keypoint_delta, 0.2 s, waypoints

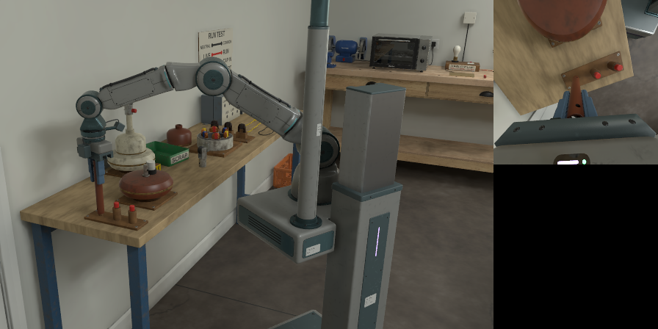R -431 538 1383, 0 100 1, 78 0 -62, 21. Base. Camera 667, 1 33 94, 100 -2 0

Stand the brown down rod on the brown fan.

R500471501516500486483500512 B500500500
